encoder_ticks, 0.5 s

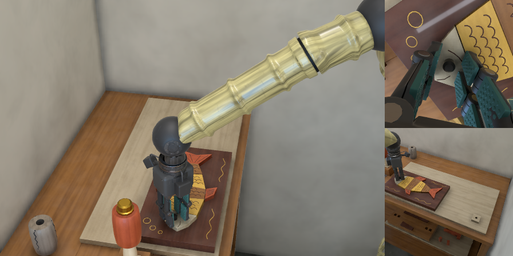R joints 141 -11 -18 92 24 -55 59, 806 -278 73, 0 0 -100, -99 -15 0, 30. Torso joints 424. Base. Camera 1125 466 906, -36 -73 -58, -90 44 0
3656,1925,1842,3092,2321,1422,2722,30,424,0,0,2048

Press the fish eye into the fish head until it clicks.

3682,1922,1836,3078,2312,1383,2728,60,425,0,0,2048
